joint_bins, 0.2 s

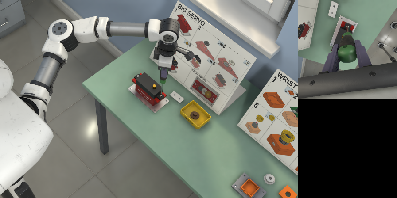R joints -32 100 82 87 81 98 1, 787 -123 252, 2 0 -100, -84 -54 -1, 31. Torso joints 584. Camera 7 -647 1494, 43 33 -84, 66 -75 5

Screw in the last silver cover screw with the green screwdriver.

128 125 125 128 130 131 218 50 128
